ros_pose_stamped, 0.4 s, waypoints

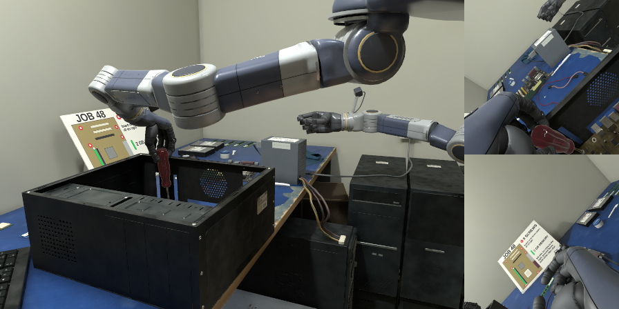R 595 -28 227, -12 99 -5, 99 12 1, 8, tips 18 31 106, 18 63 108, 7 44 74, -10 40 66, -21 39 60. L 522 473 184, 12 -9 -99, -51 85 -14, 23, tips 16 -29 124, 23 -67 124, 4 -65 125, -13 -62 121, -28 -65 109. Base. Camera -417 693 411, 88 -40 -24, -42 -91 -2
right_pose: {position: {x: 0.5949, y: -0.0280, z: 0.2266}, orientation: {x: -0.478, y: -0.543, z: -0.462, w: 0.513}}
right_gripper: {position: 0.0079}
right_thumb: {thumb_x: 0.0177, thumb_y: 0.0306, thumb_z: 0.1060}
right_index: {index_x: 0.0180, index_y: 0.0634, index_z: 0.1081}
right_middle: {middle_x: 0.0067, middle_y: 0.0437, middle_z: 0.0737}
right_ring: {ring_x: -0.0097, ring_y: 0.0402, ring_z: 0.0659}
right_little: {little_x: -0.0212, little_y: 0.0393, little_z: 0.0596}
left_pose: {position: {x: 0.5223, y: 0.4725, z: 0.1840}, orientation: {x: -0.266, y: 0.961, z: -0.062, w: 0.046}}
left_gripper: {position: 0.0226}
left_thumb: {thumb_x: 0.0161, thumb_y: -0.0286, thumb_z: 0.1242}
left_index: {index_x: 0.0230, index_y: -0.0674, index_z: 0.1245}
left_middle: {middle_x: 0.0042, middle_y: -0.0650, middle_z: 0.1247}
left_ring: {ring_x: -0.0129, ring_y: -0.0622, ring_z: 0.1214}
left_little: {little_x: -0.0279, little_y: -0.0650, little_z: 0.1089}
base: {forward: 0.0000, left: 0.0000, turn_left: 0.000}

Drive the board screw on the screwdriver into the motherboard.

right_pose: {position: {x: 0.5952, y: -0.0279, z: 0.2261}, orientation: {x: -0.479, y: -0.544, z: -0.462, w: 0.511}}
right_thumb: {thumb_x: 0.0178, thumb_y: 0.0300, thumb_z: 0.1060}
right_index: {index_x: 0.0179, index_y: 0.0634, index_z: 0.1080}
right_middle: {middle_x: 0.0067, middle_y: 0.0437, middle_z: 0.0739}
right_ring: {ring_x: -0.0097, ring_y: 0.0404, ring_z: 0.0658}
right_little: {little_x: -0.0216, little_y: 0.0400, little_z: 0.0591}
left_pose: {position: {x: 0.5227, y: 0.4739, z: 0.1949}, orientation: {x: -0.362, y: 0.929, z: -0.058, w: 0.037}}
left_gripper: {position: 0.0081}
left_thumb: {thumb_x: 0.0218, thumb_y: -0.0667, thumb_z: 0.1061}
left_index: {index_x: 0.0200, index_y: -0.0421, index_z: 0.1145}
left_middle: {middle_x: 0.0044, middle_y: -0.0528, middle_z: 0.1195}
left_ring: {ring_x: -0.0129, ring_y: -0.0626, ring_z: 0.1214}
left_little: {little_x: -0.0278, little_y: -0.0656, little_z: 0.1089}
base: {forward: 0.0001, left: 0.0001, turn_left: 0.000}
